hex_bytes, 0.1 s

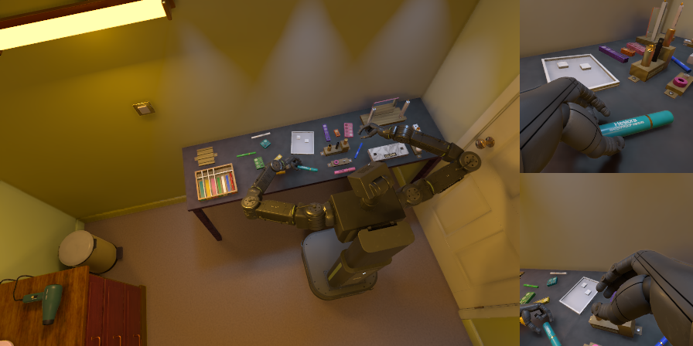R 405 1320 872, -80 58 -16, -19 0 98, 14, tips 13 26 104, 20 52 105, 5 52 106, -9 33 56, -18 33 50. L 101 1560 835, 70 69 -18, -25 0 -97, 19, tips 13 -17 104, 12 -62 106, 6 -36 62, -8 -34 56, -18 -33 50. Base. Camera 1586, -8 89 45, 100 8 0

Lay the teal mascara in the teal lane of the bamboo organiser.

800800800800800800D3A8008008008008008008008008008008008008008008007F5801808800800800C1F800800800800800800800800800800800800800800800800800800
